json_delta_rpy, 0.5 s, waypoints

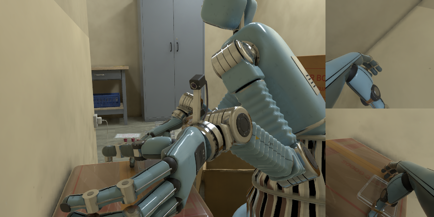R 413 250 479, -23 14 -96, 57 82 -2, 108, tips 15 43 129, 27 182 113, 6 179 123, -13 173 117, -35 168 90. L 160 718 667, 85 52 -9, 53 -84 11, 108, tips 16 -23 126, 25 -155 127, 7 -155 127, -11 -156 122, -28 -156 103. Camera -71 910 795, 56 -81 -17, -82 -57 -3

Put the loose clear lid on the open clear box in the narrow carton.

{"right": {"position": {"x": 0.2, "y": -0.1, "z": -8.0}, "thumb": {"thumb_x": 0.1, "thumb_y": 1.4, "thumb_z": 0.0}, "index": {"index_x": -0.1, "index_y": 0.0, "index_z": 0.0}, "middle": {"middle_x": 0.0, "middle_y": -0.5, "middle_z": 0.1}, "ring": {"ring_x": 0.1, "ring_y": 0.0, "ring_z": -0.1}, "little": {"little_x": 0.0, "little_y": 0.1, "little_z": 0.2}}, "left": {"position": {"x": -0.1, "y": 0.2, "z": 0.2}}}
